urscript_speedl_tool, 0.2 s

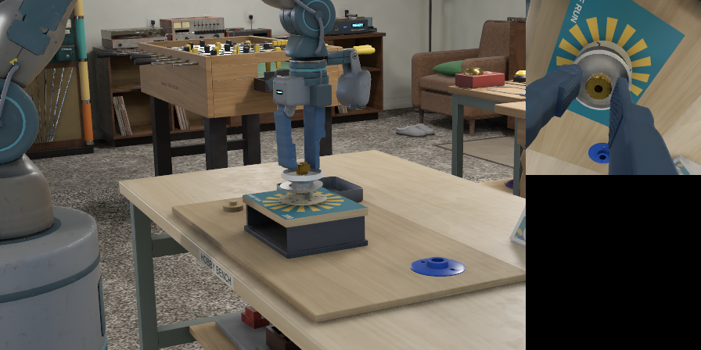R 69 312 1476, -1 100 -1, 83 1 56, 35. Camera 460, -1 22 98, 100 4 0

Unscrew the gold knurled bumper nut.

speedl(in_tool([-0.032, -0.007, 0.001, 0.01, 0.02, 2.22]), a=5)
rq_move(157)
